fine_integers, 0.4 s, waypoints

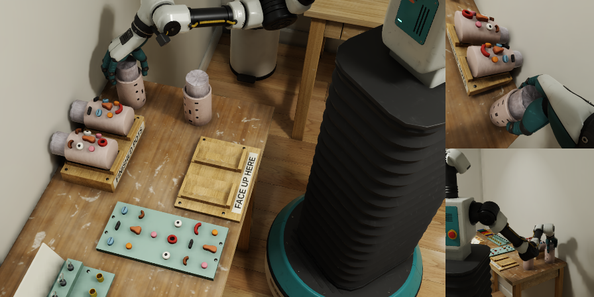R 536 -480 103, 0 -1 -100, 98 -17 0, 71, tips 15 5 125, 21 91 126, 4 91 125, -13 86 121, -27 87 109. Base. Camera 857 549 1107, -32 -53 -78, -86 51 1
53551,-48014,10338,24044,20183,-79,7063,1508,516,12457,2109,9071,12564,374,9088,12526,-1265,8566,12145,-2709,8677,10890,0,0,0

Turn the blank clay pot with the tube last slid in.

53512,-47971,10293,24089,20163,-78,8745,1486,-601,12452,2120,9924,12567,375,9924,12533,-1268,9911,12149,-2723,9709,10587,2,-6,0
